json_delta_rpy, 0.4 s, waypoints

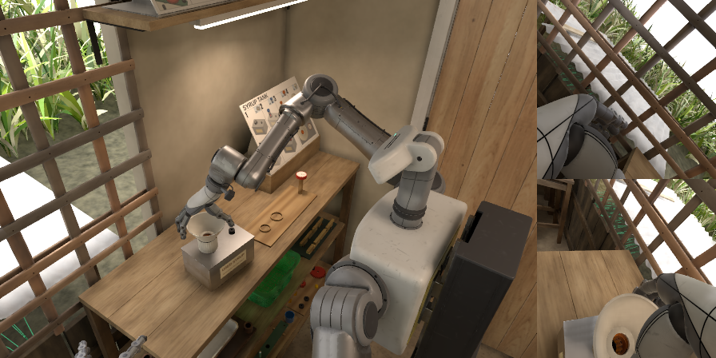R 550 136 985, -13 -13 -98, 73 66 -18, 104, tips 8 -20 128, 25 122 129, 7 123 130, -11 123 126. L 448 516 987, 66 -72 -21, -70 -69 16, 104, tips 9 10 133, 25 -112 135, 7 -113 135, -11 -113 131. Base. Camera -96 691 1728, 51 -66 -56, -79 -61 1

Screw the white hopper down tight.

{"right": {"position": {"x": -0.4, "y": -6.6, "z": -0.3}, "rotation": {"roll": 0.5, "pitch": 0.5, "yaw": 48.6}, "thumb": {"thumb_x": 0.4, "thumb_y": -0.1, "thumb_z": 0.0}, "middle": {"middle_x": 0.0, "middle_y": 0.0, "middle_z": -0.1}, "ring": {"ring_x": 0.0, "ring_y": -0.5, "ring_z": 0.1}}, "left": {"position": {"x": 0.1, "y": 0.2, "z": -0.5}, "rotation": {"roll": 0.1, "pitch": 0.0, "yaw": 0.0}}, "base": {"forward": 0.0, "left": 0.1, "turn_left": 0.0}}
